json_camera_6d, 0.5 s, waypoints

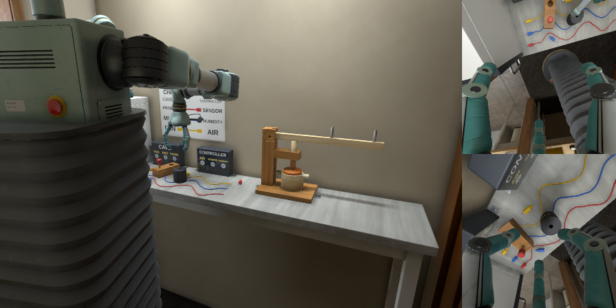R -225 -37 1228, -5 97 25, -27 23 -93, 70, tips 0 -43 147, 37 22 147, -37 22 147. L -469 -236 1107, 0 96 28, 98 5 -18, 142, tips 0 82 147, 71 -41 147, -71 -41 147. Base. Camera 1296, -1 -96 -28
{"right": {"position": [-0.225, -0.037, 1.228], "rotation": [0.961, 0.112, -0.253, -0.273, 0.230, -0.934], "gripper": 0.070, "thumb": [0.000, -0.043, 0.147], "index": [0.037, 0.022, 0.147], "middle": [-0.037, 0.022, 0.147]}, "left": {"position": [-0.469, -0.236, 1.107], "rotation": [0.185, -0.272, 0.944, 0.983, 0.047, -0.179], "gripper": 0.142, "thumb": [0.000, 0.082, 0.147], "index": [0.071, -0.041, 0.147], "middle": [-0.071, -0.041, 0.147]}, "base": [0.000, 0.000, 0.000]}

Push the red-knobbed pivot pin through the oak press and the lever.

{"right": {"position": [-0.329, 0.001, 1.270], "rotation": [0.966, 0.074, -0.247, -0.258, 0.266, -0.929], "gripper": 0.070, "thumb": [0.000, -0.044, 0.147], "index": [0.037, 0.022, 0.147], "middle": [-0.038, 0.022, 0.147]}, "left": {"position": [-0.470, -0.236, 1.107], "rotation": [0.185, -0.273, 0.944, 0.983, 0.047, -0.179], "gripper": 0.142, "thumb": [0.000, 0.082, 0.147], "index": [0.071, -0.041, 0.147], "middle": [-0.071, -0.041, 0.147]}, "base": [0.000, 0.000, 0.000]}
